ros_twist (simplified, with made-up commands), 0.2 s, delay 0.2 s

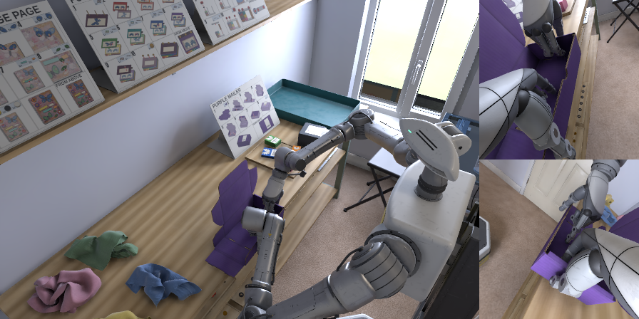R 562 -114 30, 2 -2 -100, -2 100 -2, 3, tips 17 39 134, 18 59 131, 6 57 74, -12 47 58. L 525 50 22, -15 4 -99, -62 78 12, 71, tips 9 6 133, 16 -114 133, 7 -47 80, -10 -43 71. Base. Camera 36 859 1172, 46 -64 -62, -82 -58 -1

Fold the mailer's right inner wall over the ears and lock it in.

right_twist: {linear: {x: 0.001, y: -0.003, z: -0.007}, angular: {x: 0.00, y: 0.00, z: 0.00}}
right_gripper: {position: 0.000}
right_thumb: {thumb_x: 0.000, thumb_y: 0.000, thumb_z: 0.000}
right_index: {index_x: 0.000, index_y: 0.000, index_z: 0.000}
right_middle: {middle_x: 0.000, middle_y: 0.000, middle_z: 0.000}
right_ring: {ring_x: 0.000, ring_y: 0.000, ring_z: 0.000}
left_twist: {linear: {x: 0.000, y: 0.000, z: 0.000}, angular: {x: 0.00, y: 0.00, z: 0.00}}
left_gripper: {position: 0.059}
left_thumb: {thumb_x: 0.000, thumb_y: 0.000, thumb_z: 0.000}
left_index: {index_x: 0.000, index_y: 0.000, index_z: 0.000}
left_middle: {middle_x: 0.000, middle_y: 0.000, middle_z: 0.000}
left_ring: {ring_x: 0.000, ring_y: 0.000, ring_z: 0.000}
cmd_vel: {linear: {x: 0.000, y: 0.000}, angular: {z: 0.00}}
